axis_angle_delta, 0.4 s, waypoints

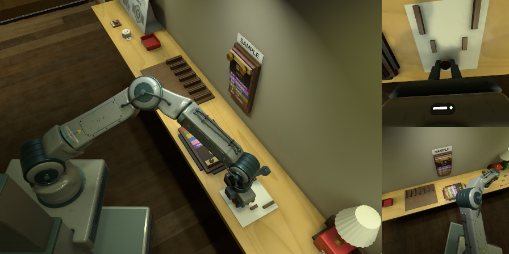R 26 -603 15, 0 1 -100, -87 -48 0, 24. Base. Camera -407 -466 984, 61 2 -79, 1 -100 -1

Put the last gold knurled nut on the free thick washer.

position: 9.7 5.3 5.3; rotation: -0.01 0.00 1.00 27.5; gripper: 0.0
base: 0.0 0.0 0.0
